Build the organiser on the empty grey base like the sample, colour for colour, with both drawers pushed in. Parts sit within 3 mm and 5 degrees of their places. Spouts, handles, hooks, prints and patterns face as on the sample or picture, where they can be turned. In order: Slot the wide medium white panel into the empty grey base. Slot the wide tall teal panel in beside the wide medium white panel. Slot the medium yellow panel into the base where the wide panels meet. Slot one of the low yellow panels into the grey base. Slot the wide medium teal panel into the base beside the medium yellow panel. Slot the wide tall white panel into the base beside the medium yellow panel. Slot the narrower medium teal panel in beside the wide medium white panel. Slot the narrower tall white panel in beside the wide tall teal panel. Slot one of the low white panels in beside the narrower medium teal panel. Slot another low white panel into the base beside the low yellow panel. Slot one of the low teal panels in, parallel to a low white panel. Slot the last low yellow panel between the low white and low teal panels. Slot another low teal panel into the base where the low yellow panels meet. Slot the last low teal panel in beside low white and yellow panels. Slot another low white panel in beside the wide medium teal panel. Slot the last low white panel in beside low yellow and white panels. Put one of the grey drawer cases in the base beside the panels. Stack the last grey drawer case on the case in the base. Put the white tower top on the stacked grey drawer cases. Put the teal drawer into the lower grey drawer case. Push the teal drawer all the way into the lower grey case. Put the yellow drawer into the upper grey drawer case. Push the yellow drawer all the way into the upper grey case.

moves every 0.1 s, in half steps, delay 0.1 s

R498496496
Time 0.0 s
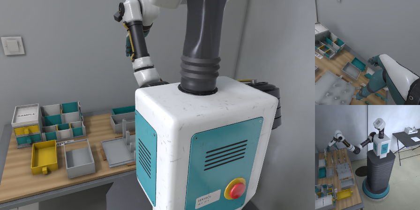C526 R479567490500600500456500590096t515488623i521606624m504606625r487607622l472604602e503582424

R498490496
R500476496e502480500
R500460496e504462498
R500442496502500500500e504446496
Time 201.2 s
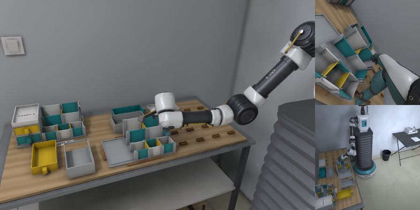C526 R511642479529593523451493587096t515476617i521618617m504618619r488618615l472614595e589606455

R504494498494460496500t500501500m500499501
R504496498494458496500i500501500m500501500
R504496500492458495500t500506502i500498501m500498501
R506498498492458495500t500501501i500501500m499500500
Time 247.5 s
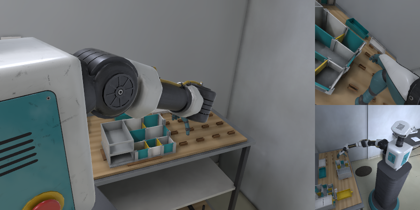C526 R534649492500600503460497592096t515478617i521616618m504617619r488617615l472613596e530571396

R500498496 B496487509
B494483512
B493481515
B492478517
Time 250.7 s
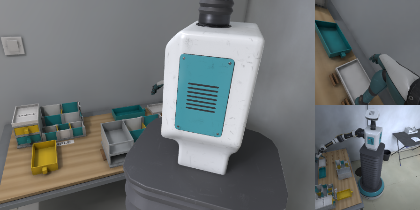C526 R512650574499600503420497560096t515478617i521616618m504617619r488617615l472613596e555571487

hold
hold
hold
hold
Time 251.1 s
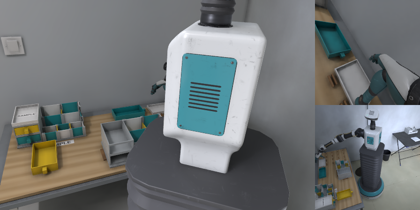C526 R511650575499600503420497560096t515478617i521616618m504617619r488617615l472613596e555571489

hold
R504506494500508500500
R508516495500518500500
R512528495500528500500
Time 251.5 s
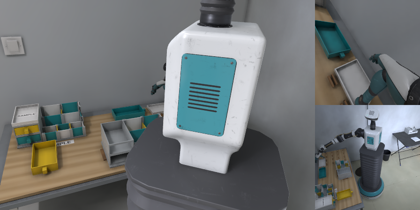C526 R512651575499600503422497562096t515478617i521616618m504617619r488617615l472613596e555571489

R512530499500536502500
R510528497500540502500
R506520496500540500500
R505516490502540500500
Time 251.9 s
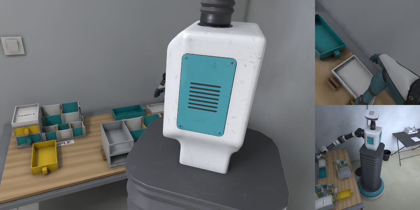C526 R514657575498600502439497579096t515478617i521616618m504617619r488617615l472613596e556577486

R505514488502538502500
R505514488502530502500
R503512490500520500500
R501508492500510500500
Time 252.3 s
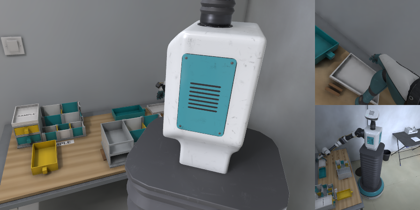C526 R515661574498600503458496591096t515478617i521616618m504617619r488617615l472613596e558582482

hold
hold
hold
R496506496
R494520496500500498500t500504502i500494503m500495503r500495503l500491507
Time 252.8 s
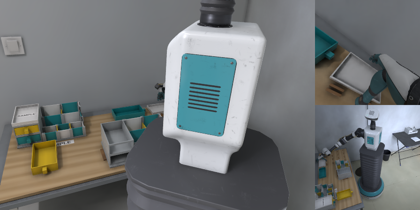C526 R515662574498600503460496592096t515478617i521616618m504617619r488617615l472613596e557584481

R494526494l500489508
R498522494t500504502i500495503m500495503
R500512494t500502502i500496503m500495503r500496503l500496502
Rm500495503r500496503l500499501
